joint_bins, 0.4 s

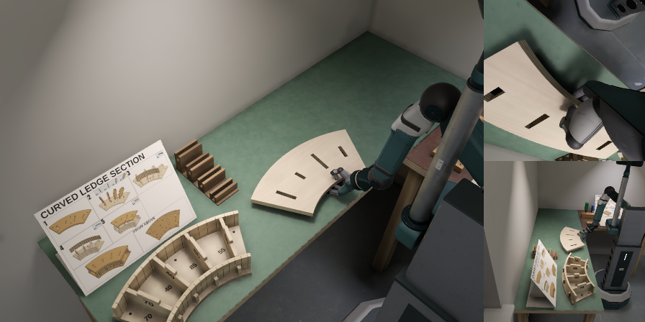R joints -99 44 128 -38 -161, 2 529 54, 4 99 -16, -24 -14 -96, 14, tips 19 43 81, 21 69 126, 4 74 126. Torso joints 697. Base. Camera -932 -63 1322, 45 49 -75, 74 -67 0

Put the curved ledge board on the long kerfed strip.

128 126 129 128 128 1 129 128 128 128 128 128 128 130 127 128 128 128 128
